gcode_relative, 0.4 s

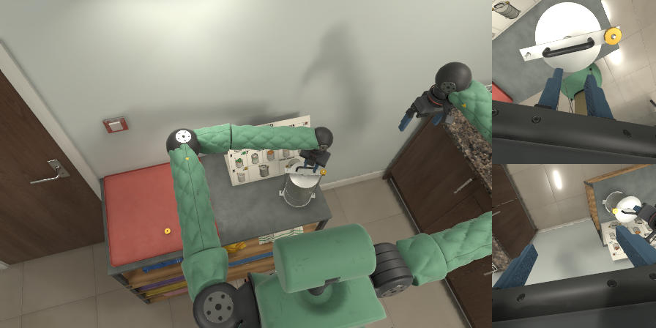R 474 -509 694, 0 0 -100, 0 100 0, 110. L 583 -245 326, 0 0 -100, -67 -74 0, 31. Base. Camera -71 227 1611, 49 -14 -86, -23 -97 3

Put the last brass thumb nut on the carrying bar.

T1 G91 G1 X0.0 Y-0.5 Z-0.1
T2 G91 G1 X-3.7 Y80.0 Z-0.8 A-0.4 B0.0 C16.9 S31.2
